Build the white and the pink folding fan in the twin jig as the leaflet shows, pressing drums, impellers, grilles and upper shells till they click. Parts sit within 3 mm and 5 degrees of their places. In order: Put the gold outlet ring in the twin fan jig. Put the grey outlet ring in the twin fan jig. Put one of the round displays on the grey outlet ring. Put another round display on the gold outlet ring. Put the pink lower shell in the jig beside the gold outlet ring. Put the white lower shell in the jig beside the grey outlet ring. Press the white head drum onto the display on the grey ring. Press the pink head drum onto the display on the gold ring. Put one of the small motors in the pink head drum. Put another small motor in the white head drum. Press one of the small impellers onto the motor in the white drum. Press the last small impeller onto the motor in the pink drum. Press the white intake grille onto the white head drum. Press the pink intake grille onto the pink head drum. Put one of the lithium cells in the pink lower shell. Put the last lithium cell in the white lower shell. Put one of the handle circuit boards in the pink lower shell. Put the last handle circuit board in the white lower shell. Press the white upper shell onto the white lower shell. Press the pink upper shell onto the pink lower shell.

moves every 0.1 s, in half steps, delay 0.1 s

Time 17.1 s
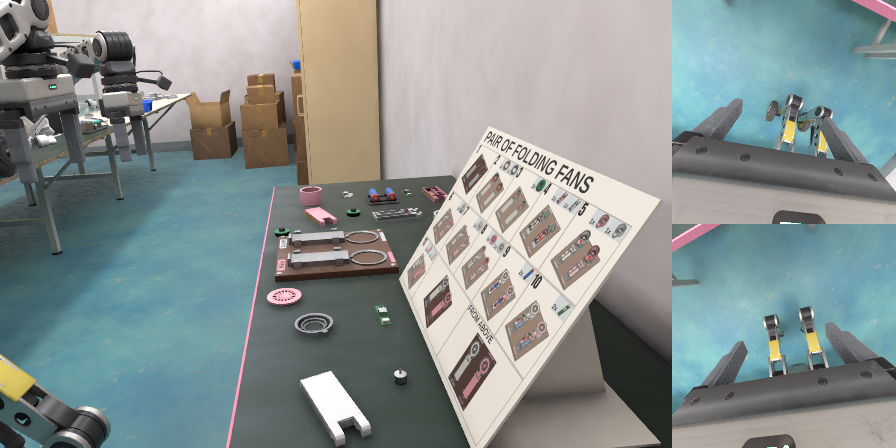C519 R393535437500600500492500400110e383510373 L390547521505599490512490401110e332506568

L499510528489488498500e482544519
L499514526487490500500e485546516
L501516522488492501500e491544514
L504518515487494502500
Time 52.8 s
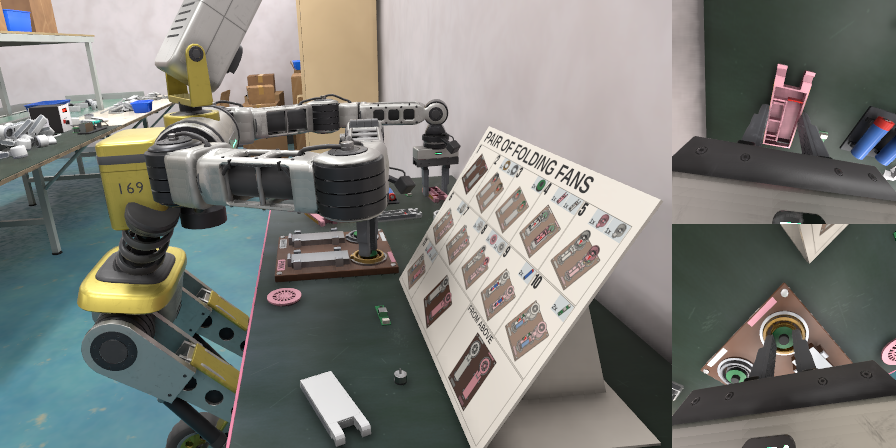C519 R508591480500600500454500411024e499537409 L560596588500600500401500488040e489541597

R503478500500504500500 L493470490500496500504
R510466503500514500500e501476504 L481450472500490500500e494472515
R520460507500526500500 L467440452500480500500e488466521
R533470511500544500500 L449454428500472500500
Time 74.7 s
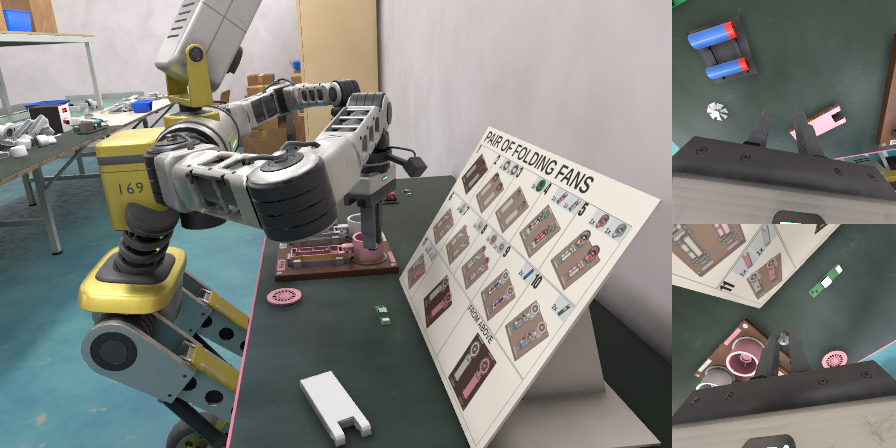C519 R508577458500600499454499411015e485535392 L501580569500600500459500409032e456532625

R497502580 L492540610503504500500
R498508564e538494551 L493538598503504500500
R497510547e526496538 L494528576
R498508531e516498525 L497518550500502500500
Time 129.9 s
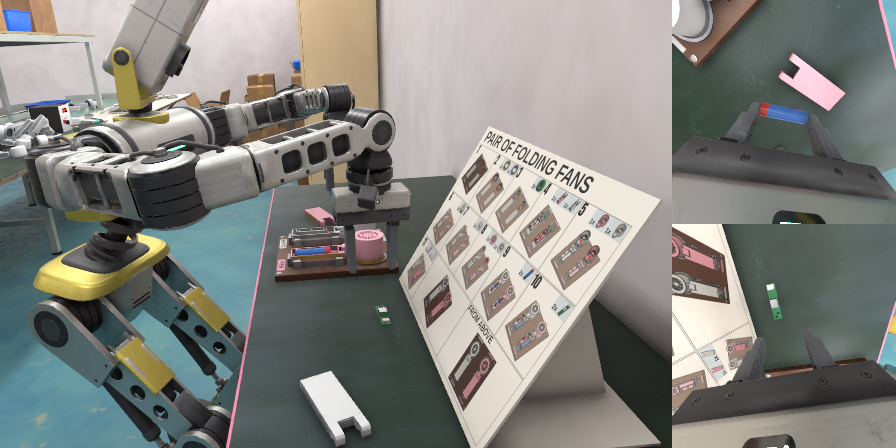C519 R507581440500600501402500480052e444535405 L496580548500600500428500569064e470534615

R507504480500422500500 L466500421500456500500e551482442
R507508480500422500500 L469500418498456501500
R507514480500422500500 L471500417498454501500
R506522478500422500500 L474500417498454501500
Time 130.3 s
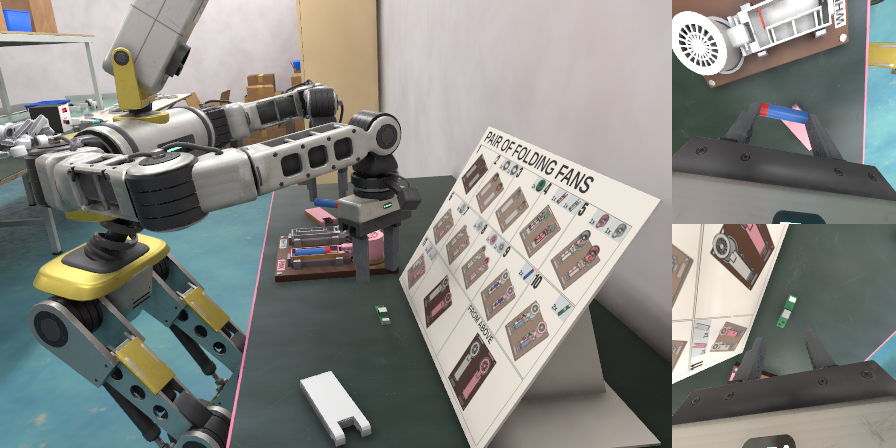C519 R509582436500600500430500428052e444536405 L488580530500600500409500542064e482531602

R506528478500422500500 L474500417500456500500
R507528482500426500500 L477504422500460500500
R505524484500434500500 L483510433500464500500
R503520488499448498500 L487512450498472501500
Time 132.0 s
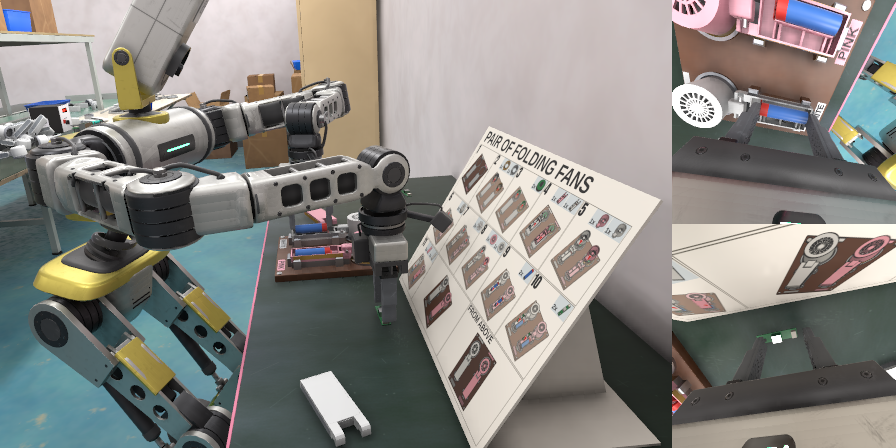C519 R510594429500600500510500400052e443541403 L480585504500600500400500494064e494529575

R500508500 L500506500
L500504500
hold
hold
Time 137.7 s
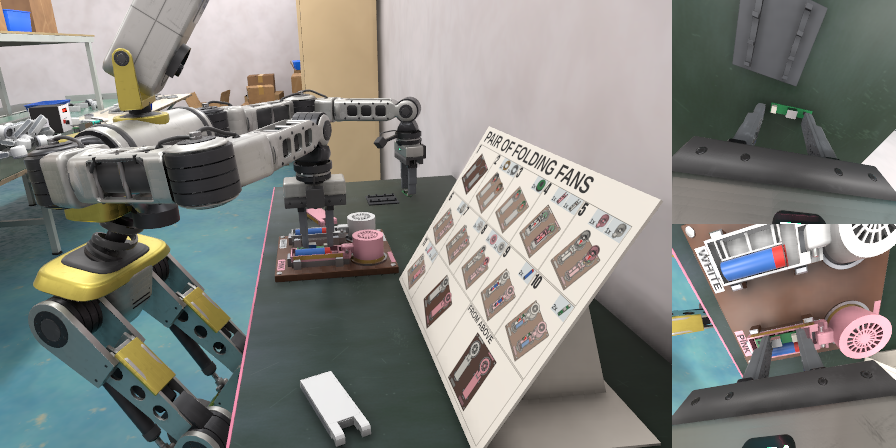C519 R484587482500600500600500506035e452533417 L543595595500600500484500599052e473538612

R501502502
R500504500
hold
hold
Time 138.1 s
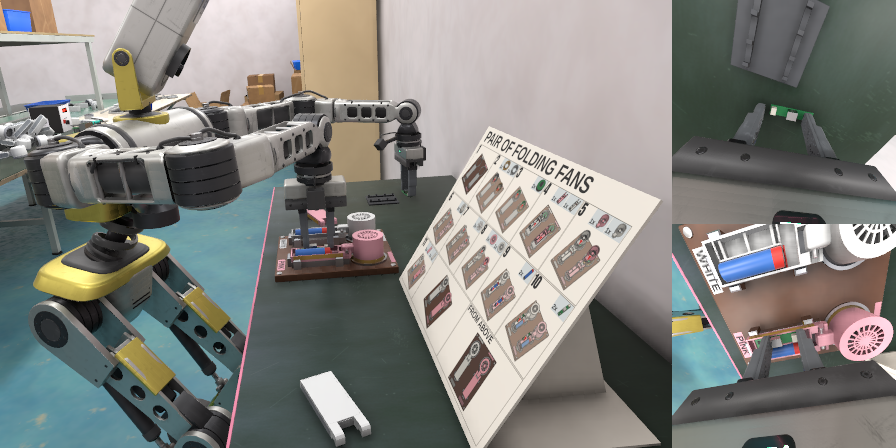C519 R484587482500600500600500506035e452533417 L543596595500600500484500599052e473539612

hold
R500500500499500498515 L500500500500500500476
R500500500499500498509
hold
hold
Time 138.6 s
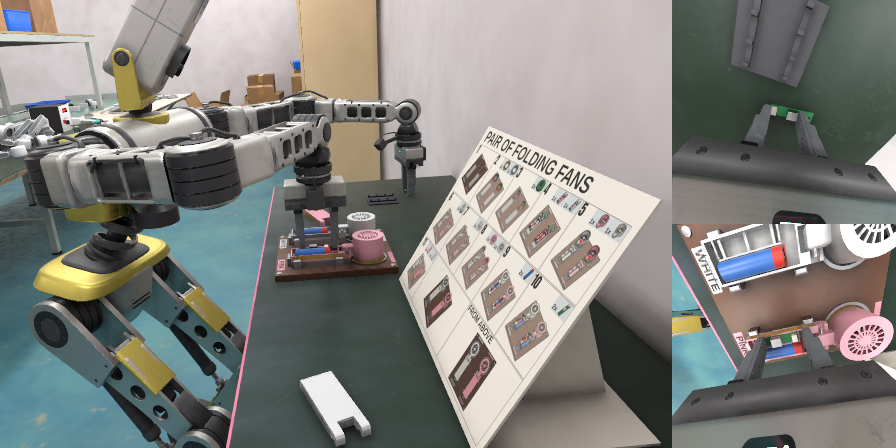C519 R484587482501600500600499506043e452533417 L543596595500600500484500599034e473539612

R499494498 L499492498
R500482497 L498478497500498500500
R500476487 L491460484500492500500
R502476469501498502500 L477444465500484500500
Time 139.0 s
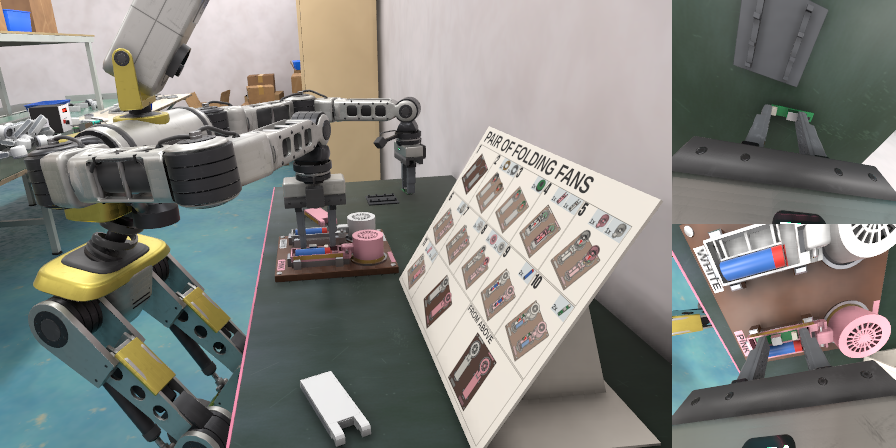C519 R484585481501600500600499506044e452532417 L543594595500600500483500599034e473538613

R503484443501494502500e474486462 L461444444500474500500
R504492418500492500500e462494446 L448464427501464502500
R504498402500490500516e452506436 L440484415500458503500
R506502391500490500500e445506436 L438496409498456501500
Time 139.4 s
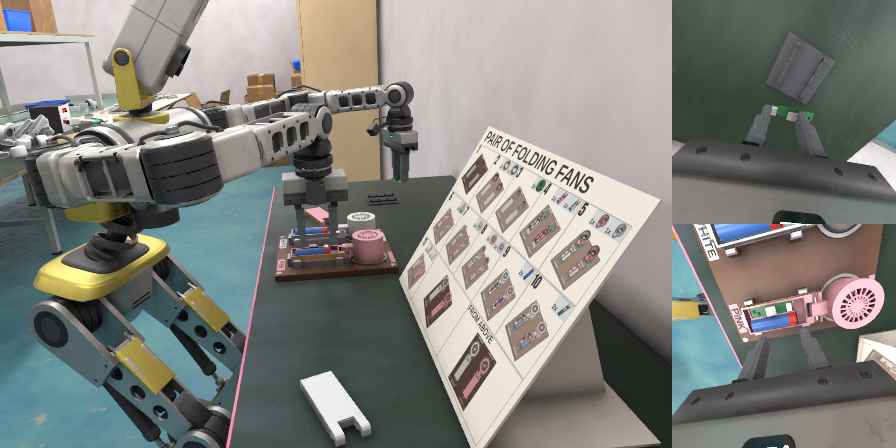C519 R485582470500600500600500509044e446530408 L535583584501600501465500594034e471536615

R507502388498488501500 L436500410498456501500
R507500388498488501500 L436500410498456501500
R507498388499490498500 L436502408498456501500e515492486
R505500386499490498500 L436502408498456501500e523492478
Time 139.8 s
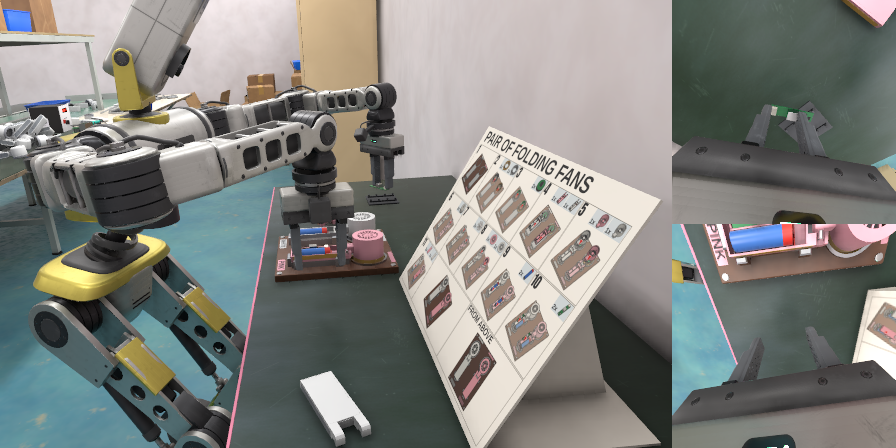C519 R486582445500600500598500518060e434532396 L521582564501600500436500577034e471536615

R505500386500490500500 L435500409500456503500e530494470
R507500388500488500500 L435502409500456503500e534492465
R507500388499488498500 L436502408498456501500e538490457
R507504388497490500500 L438500409498456501500e541488447
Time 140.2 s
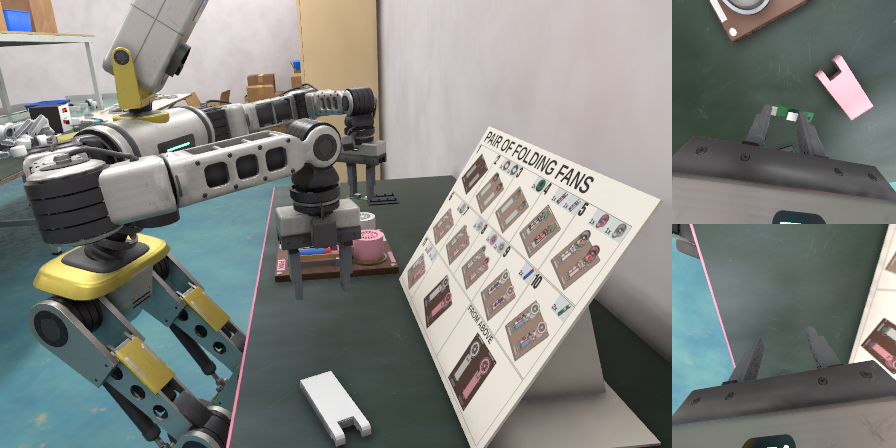C519 R488582420500600501597500526060e423533388 L507583544500600501414500552034e477534609

R507508388498490501500 L438500409500454500500
R505516386500488500500 L438500409500454500500
R506522394499488498500 L438500414498458501500
R506528408499492498500 L444500422498462501500
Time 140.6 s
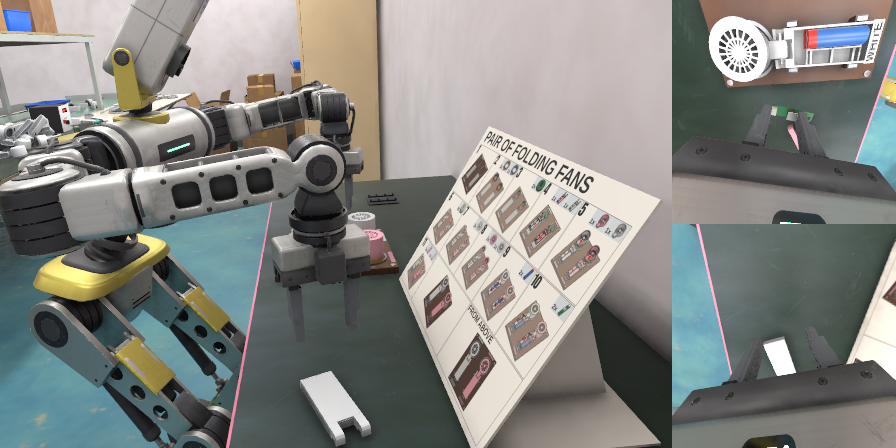C519 R489584395500600501594500534060e417535385 L493583524500600501402500520034e486531595

R506526431497494500500 L456502438498468501500
R502518456498494501500 L472502459498478501500e513486458
R502508476 L485502479500488500500e507492480
R501504492 Le502498493
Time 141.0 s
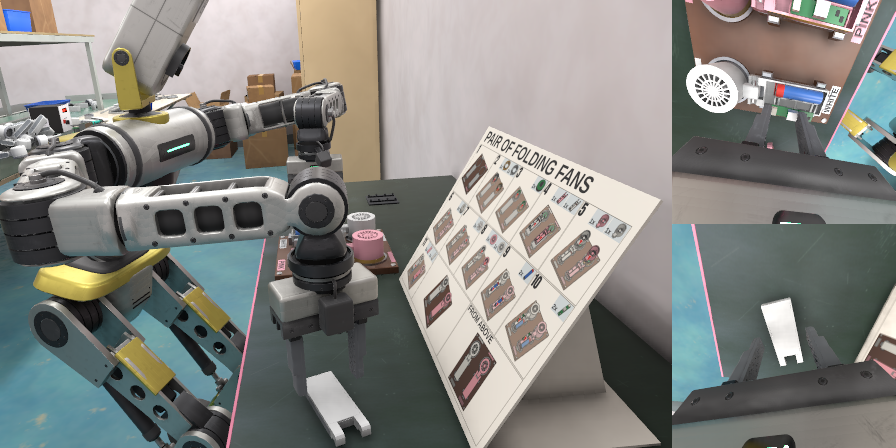C519 R489589379500600500592500539060e418537385 L483583510500600500400500497034e492529582

hold
hold
hold
L502500499
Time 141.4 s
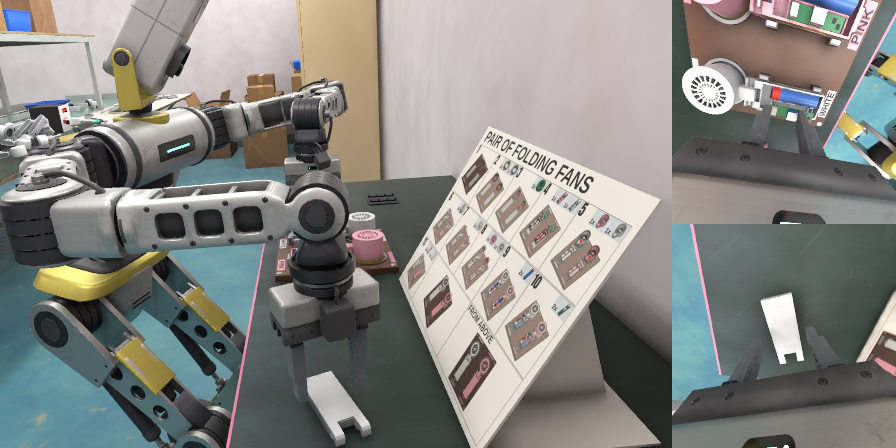C519 R490589378500600500592500539060e418537385 L483583509500600500400500495034e492529581

R500502500
R501512502 L498508501
R501522504500502500500 L498516501
R500526503 L498516501
R500524500 L500514500
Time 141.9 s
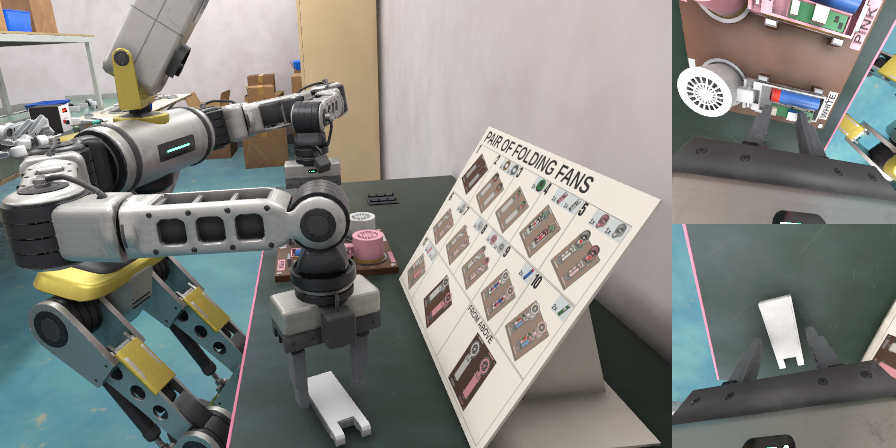C519 R490593379500600500592500539060e418538385 L483585509500600500400500495034e492530581

R500516500 L500508503
R500510500 L500504503
hold
R500502500 L500504500
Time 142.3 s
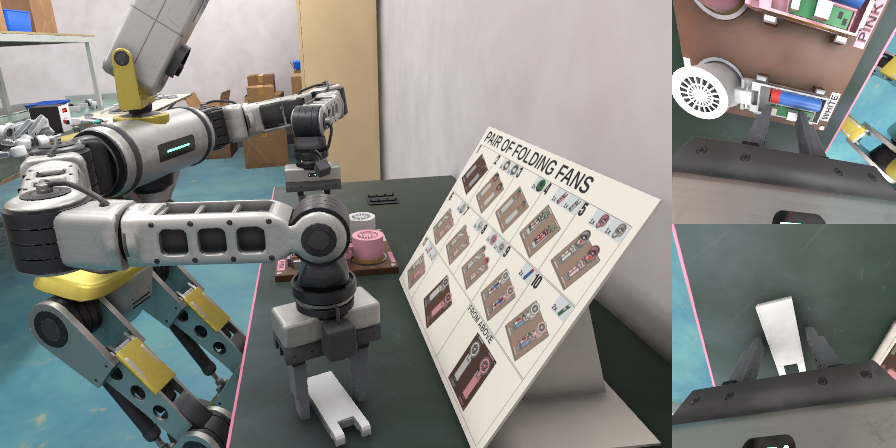C519 R490596378500600500592500539060e418540385 L482587510500600500400500495034e492531581

hold
hold
hold
R500500500500500500473 L500500497498498501514
L500500497498498501509
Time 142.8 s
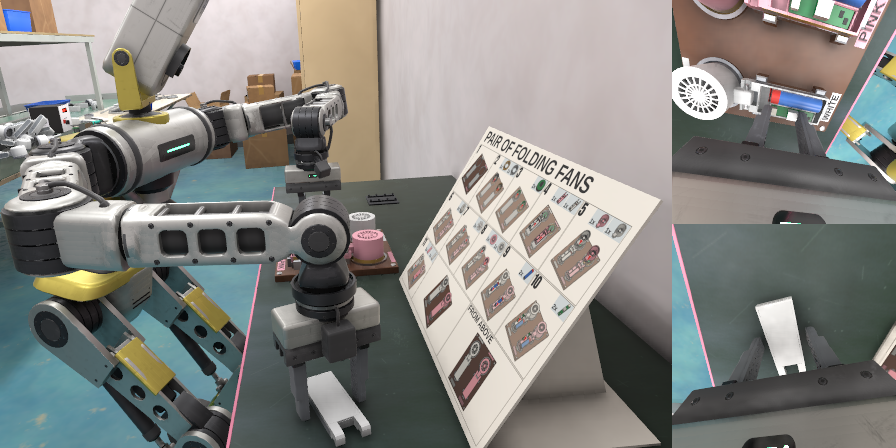C519 R490596379500600500592500539060e418540385 L482587510500600501400500495034e492531581

L500500500500500500500
hold
R500492503 L500496500
R499480508500498500500 L500486500
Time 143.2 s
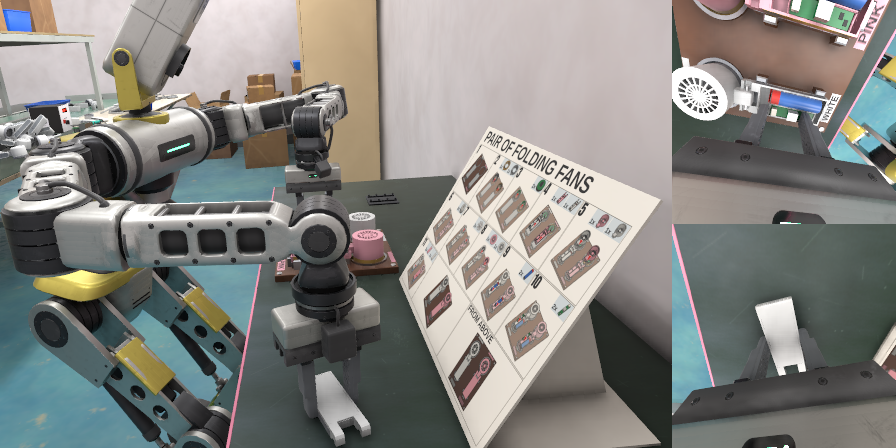C519 R490596379500600500592500539040e418540385 L482587509500600500400500494043e492531581

R495458526500492500500 L499480508500498500500
R489436548500486500500 L498482521500494500500
R485430574500480500500 L500488540500490500500
R483444598500472500500 L501496559500486500500
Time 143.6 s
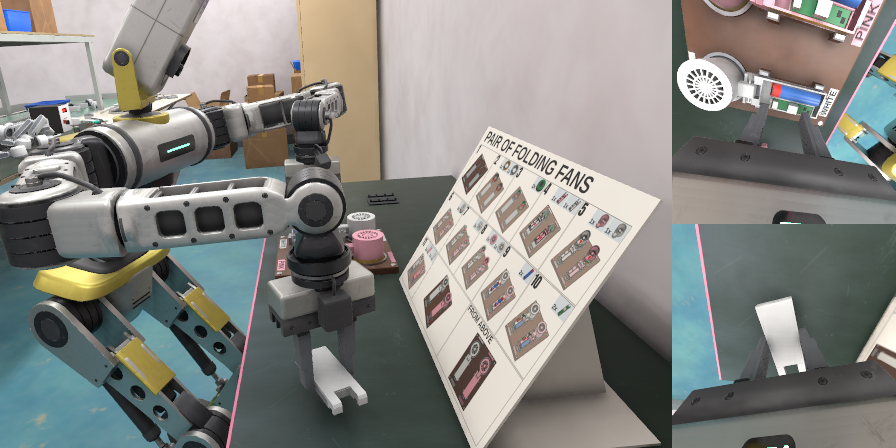C519 R488587384500600500590500544040e416537384 L482584512500600500400500492043e491530583

R482466613501468502500e505480504 L499500576500482500516
R481484619501468502500 L498502591500478500500
R482496620501468502500 L498508598500476500500
R485502621501466502500 L498514598500476500500
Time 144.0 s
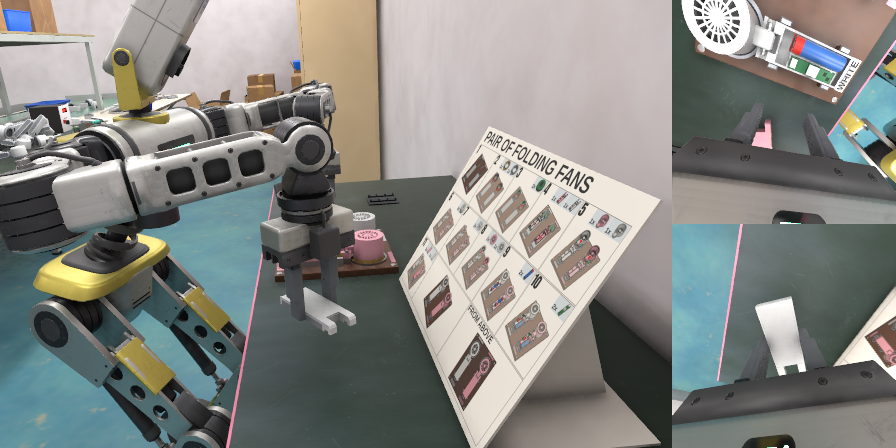C519 R485579408500600499578500563040e417533385 L482583528500600500402500479059e483531600

R488502621501466502500 L498520588501478502500
R489500620502466499500 L499524576503482500500
R491500619502466499500 L499520558502486499500
R492502620501468502500 L499514538500490500500
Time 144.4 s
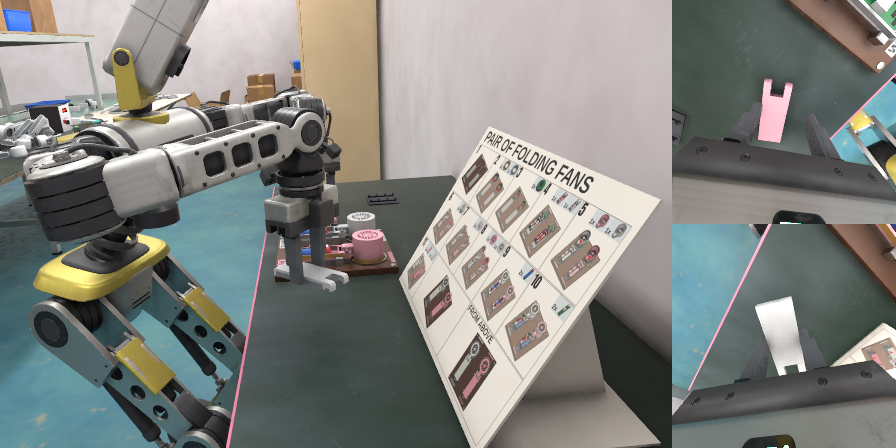C519 R482579434500600499559500581040e426532390 L482587547500600500407500463059e467536618

R495502621501468502500e566486556 L500508520
R497500620502468499500e566488563
R498498618502468499500e566492573
R501500619500466500500
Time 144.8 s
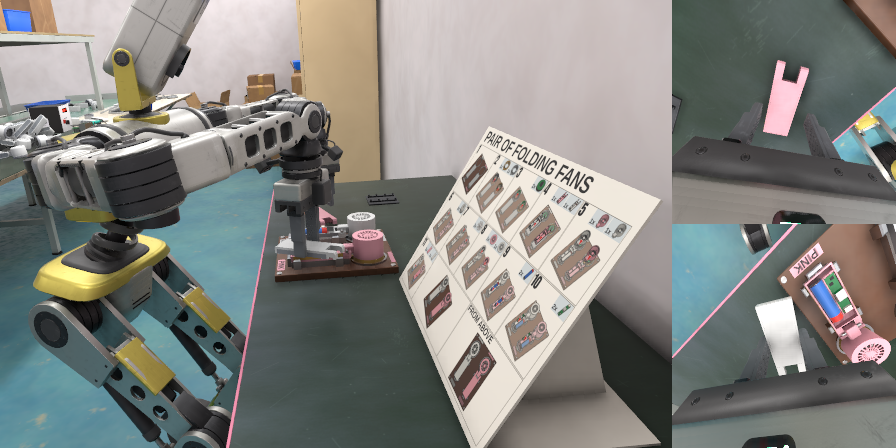C519 R480579461500600499537500593040e440530401 L482589553500600500409500459059e461537622

R504502619500466500500
R507500620502468499500
R506500612502470499500
R508500601502472499500
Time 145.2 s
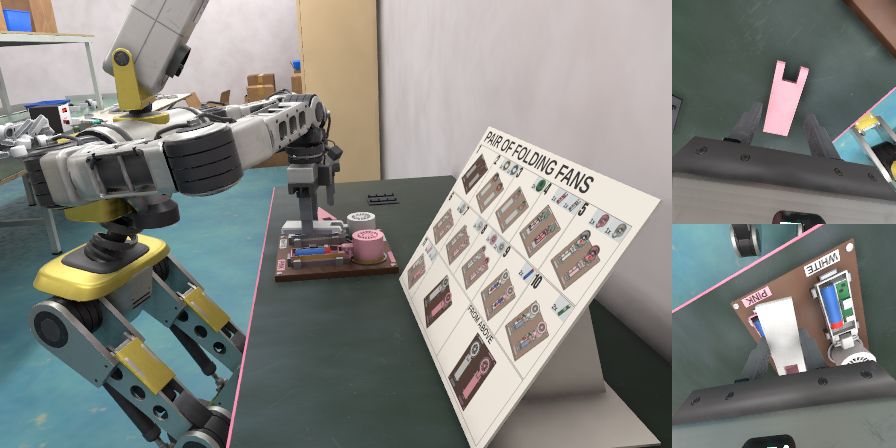C519 R481579488500600499512501599040e454529421 L482589553500600500409500459059e461538622

R507502580502478499500
R504506552500486500500
R502506526500492500500
hold
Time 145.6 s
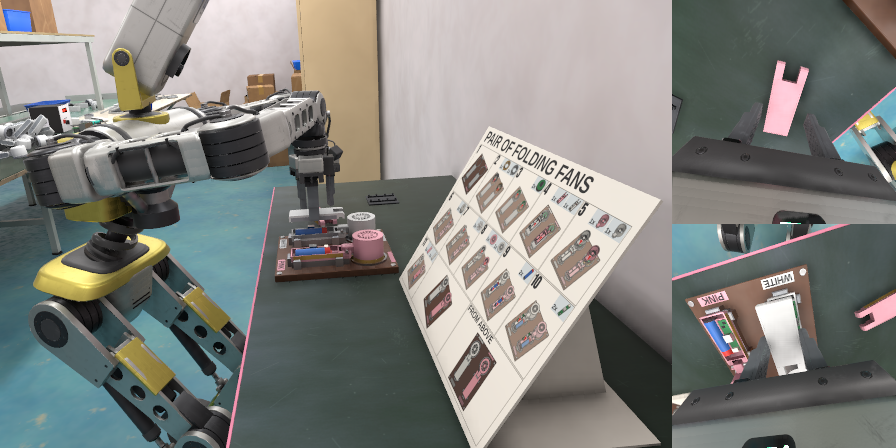C519 R482579505500600499495501600040e459529437 L482589553500600500409500459059e461538622

hold
R502500499
hold
hold
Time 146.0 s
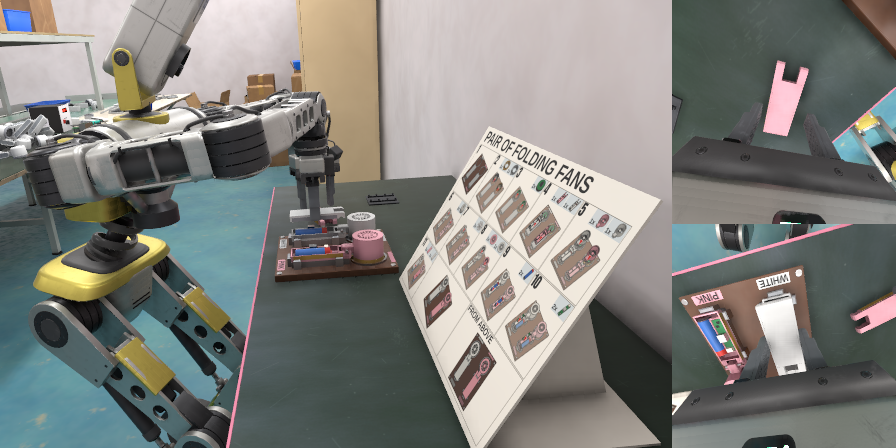C519 R483580506500600500494500600040e459529438 L482589553500600500409500459059e461538622

R500518500 L503512500
R502536499500502500500 L506524501500502500500
R502534499 L503528500
R502520499 L500524500
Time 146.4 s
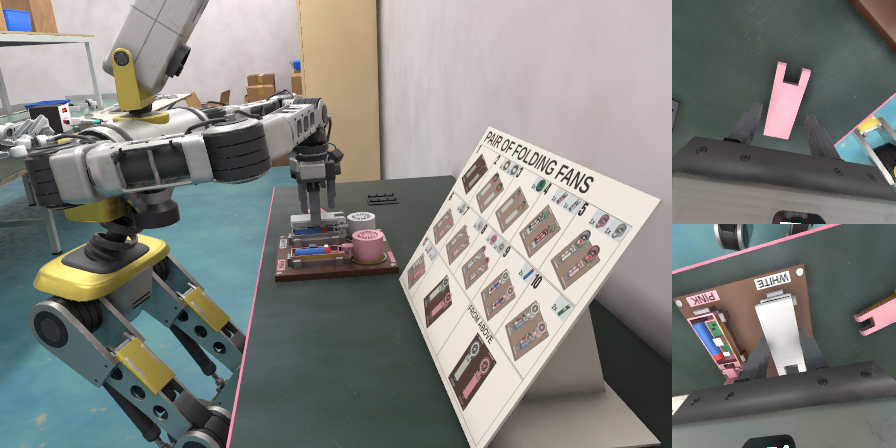C519 R483584506500600500495500600040e460531438 L482592553500600500408500460059e461538622

R500512500 L500516500
R500506500 L500510500
hold
hold
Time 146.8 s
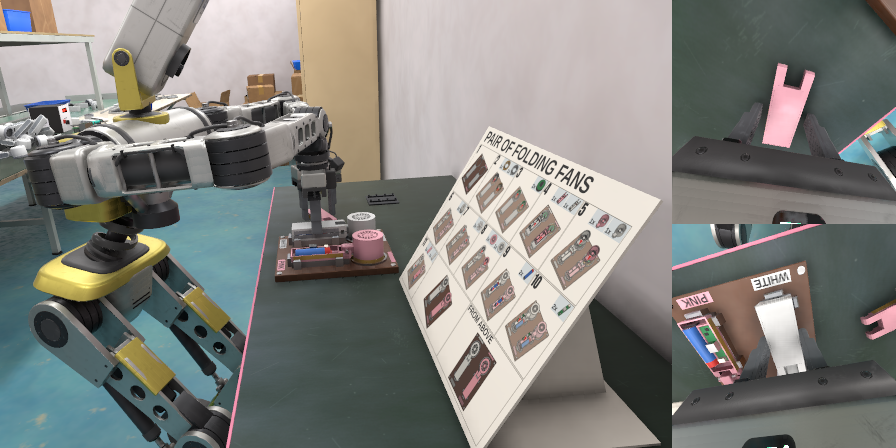C519 R483587506500600500495500600040e460533438 L483596553500600500408500460059e461539622

hold
R500506500
R500512500
R500512500
R500510500
